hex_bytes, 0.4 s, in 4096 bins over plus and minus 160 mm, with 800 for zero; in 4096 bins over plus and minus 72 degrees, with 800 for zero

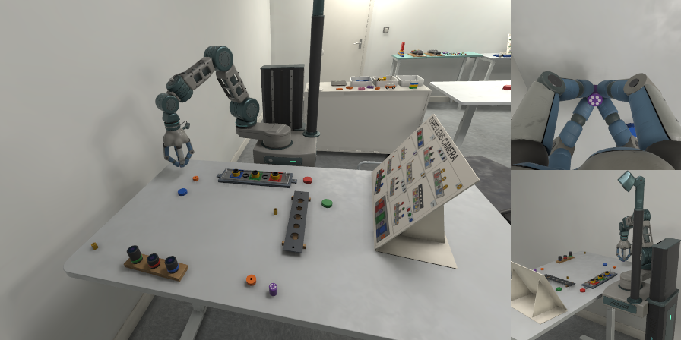R -359 504 937, -1 100 0, 43 1 -90, 13, tips 0 -17 156, 16 0 157, 0 15 156, -17 0 156. Base. Camera 568, -3 52 86, 100 7 0

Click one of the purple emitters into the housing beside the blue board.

B76A9E7488028077CFFFF800800800800800800800800800800800800800800800
